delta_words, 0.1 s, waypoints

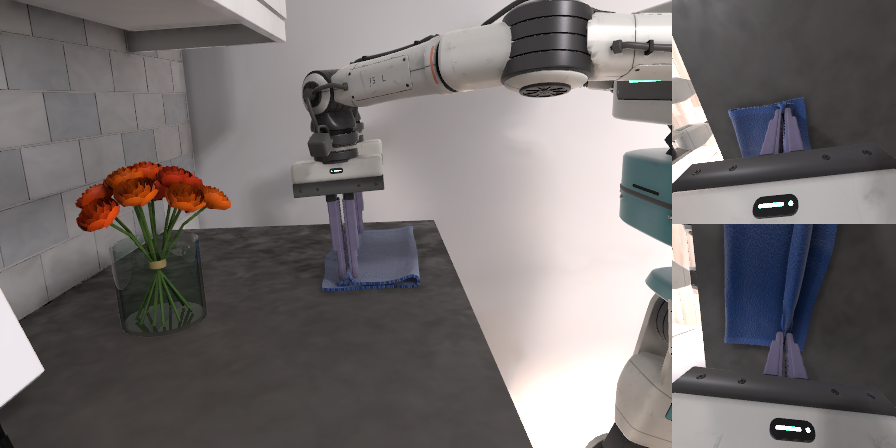R 26 250 1040, 5 100 0, -100 5 7, 5. L 4 249 768, 5 100 -1, -100 5 7, 5. Camera 276, -1 23 97, 100 6 0

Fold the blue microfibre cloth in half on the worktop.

R right 1 tipaway 0 close 5 L up 1 tipaway 0 close 4
